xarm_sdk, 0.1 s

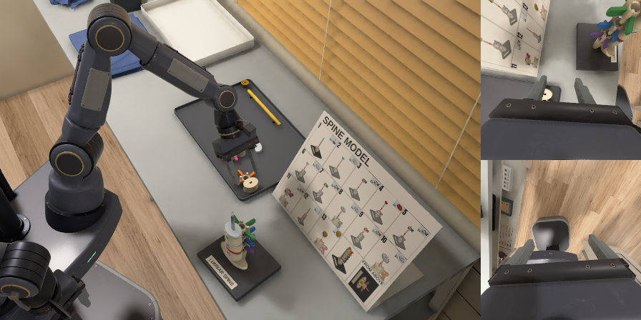R 370 -151 1042, 0 0 -100, 0 -100 0, 110. L 418 432 917, 46 -19 -87, -38 -93 1, 56. Base. Camera 866 -298 1981, -35 55 -76, 85 53 -1
right.set_servo_cartesian([369.7, -151.2, 1042.4, 180.0, 0.1, 0.0])
right.set_gripper_position(850)
left.set_servo_cartesian([418.5, 431.9, 916.7, 179.7, -30.1, -22.1])
left.set_gripper_position(432)
base.move(0.0, 0.0, 0.0)

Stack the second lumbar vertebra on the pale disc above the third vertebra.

left.set_servo_cartesian([408.2, 469.1, 877.8, 180.0, -30.2, -23.2])
base.move(0.0, 0.1, 0.0)
